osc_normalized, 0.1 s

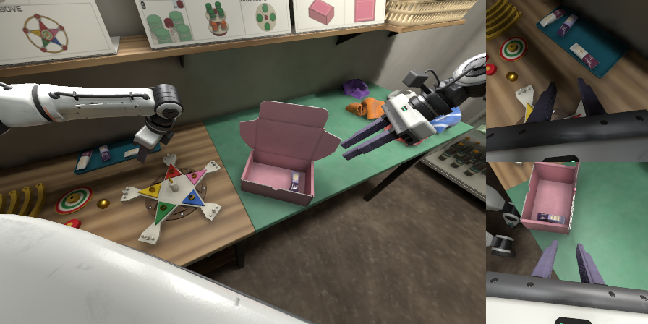R 574 -163 942, -4 51 -86, 100 4 -2, 40. L 411 463 883, -7 61 -79, 99 11 -1, 46. Base. Head 18 49. Camera 144 25 1281, 63 21 -75, 32 -95 0

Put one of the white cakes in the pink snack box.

[0.000, 0.000, 0.000, 0.000, 0.000, 0.000, 0.38, 0.056, 0.116, -0.042, -0.001, -0.004, 0.184, 0.28, 0.000, 0.000, 0.000, 0.000, 0.000]
